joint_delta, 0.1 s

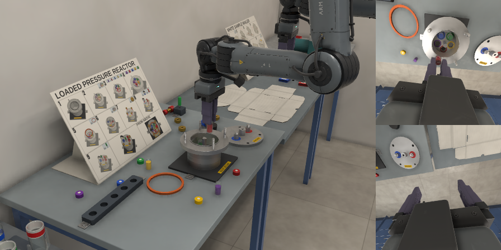R joints -40 12 -7 138 31 -98 -18, 201 -270 1100, 0 0 -100, 0 -100 0, 94. L joints -18 6 -17 109 -8 -90 19, 303 155 996, 0 1 -100, -10 -99 -1, 15. Torso joints 726. Base. Camera -163 1182 1510, 42 -80 -43, -88 -47 1

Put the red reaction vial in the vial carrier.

R500500500500500500499500 L516511456463533527559495 B500500500
